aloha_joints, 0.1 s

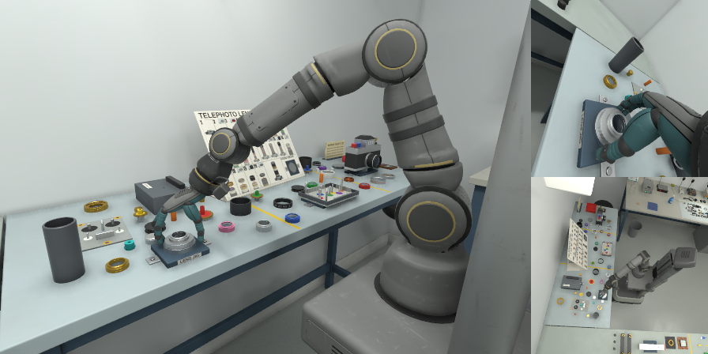R joints -17 14 19 113 16 19 -32, 417 292 31, 0 -2 -100, 62 78 -1, 68, tips 13 -1 104, 20 80 105, 6 80 106. Torso joints 462. Base. Camera -101 502 314, 74 -62 -27, -64 -77 2
[-0.289, 0.248, 0.335, 1.979, 0.286, 0.329, -0.558, 0.84, 0.013, -0.001, 0.104, 0.020, 0.080, 0.105, 0.006, 0.080, 0.106, 0.462, 0.000, 0.000, 0.000]

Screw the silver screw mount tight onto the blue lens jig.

[0.021, 0.414, 0.604, 1.813, 0.463, 0.610, -1.228, 0.85, 0.013, -0.001, 0.104, 0.020, 0.080, 0.105, 0.006, 0.080, 0.106, 0.462, 0.000, 0.000, 0.000]
